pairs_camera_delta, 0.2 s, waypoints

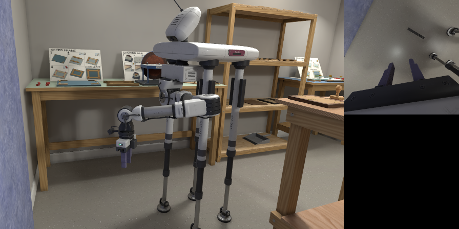R -205 215 1122, -4 97 24, 23 -23 95, 40. Base. Camera 1111, 5 -97 -25

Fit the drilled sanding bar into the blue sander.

position x=+0 y=+49 z=+41 rotation rx=+0.3 ry=-6.8 rz=-1.3 | base forward=+0 left=+0 turn_left=+0.0
